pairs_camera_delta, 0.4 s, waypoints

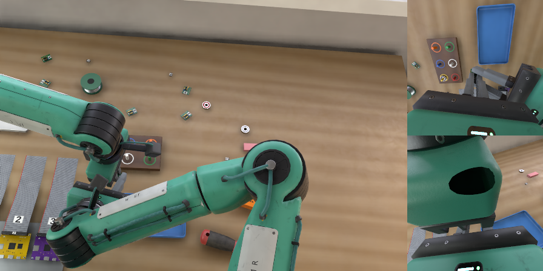R -194 91 930, 17 -46 87, 97 24 -6, 24. L -194 83 923, -7 46 89, -25 85 -46, 7. Base. Camera 966, 6 -47 -88

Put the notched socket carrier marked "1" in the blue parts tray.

R: position x=+0 y=+0 z=+0 rotation rx=+0.0 ry=+0.1 rz=+0.0 grip=-23 | L: position x=+0 y=+1 z=+3 rotation rx=+0.0 ry=-0.1 rz=+0.0 grip=-6 | base forward=+0 left=+0 turn_left=+0.0
